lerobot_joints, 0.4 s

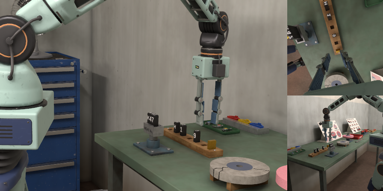R joints -7 52 36 81 -33 59 -64, 538 283 967, -1 -1 -100, 91 41 -1, 41. Torso joints 433. Base. Camera 257 -1061 1287, 6 98 -19, 100 -6 3
{"j1.pos": -7.1, "j2.pos": 52.1, "j3.pos": 36.2, "j4.pos": 80.6, "j5.pos": -33.1, "j6.pos": 58.9, "j7.pos": -64.0, "grip.pos": 30, "t1.pos": 432.9, "forward.pos": 0.0, "left.pos": 0.0, "turn_left.pos": 0.0}

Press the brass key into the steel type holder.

{"j1.pos": -7.6, "j2.pos": 55.7, "j3.pos": 34.6, "j4.pos": 78.3, "j5.pos": -34.6, "j6.pos": 56.9, "j7.pos": -64.7, "grip.pos": 30, "t1.pos": 433.0, "forward.pos": 0.0, "left.pos": 0.0, "turn_left.pos": 0.0}
